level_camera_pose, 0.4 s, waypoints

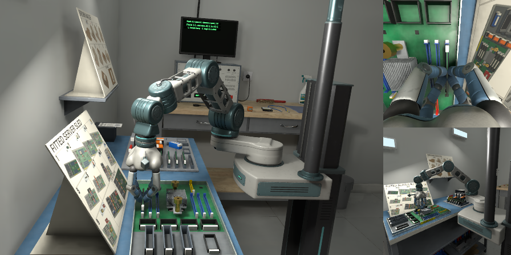R -117 444 976, -1 100 -1, -79 0 62, 8, tips 0 -13 156, 14 0 156, 0 14 156, -13 0 156. Base. Camera 486, 1 22 97, 100 -7 0
R471611494499600499421500562008t500500500i500500500m500500500r500500500 B500500500

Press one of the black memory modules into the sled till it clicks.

R471610494499600500421500562011t500498500i502500500m500502500r498500500
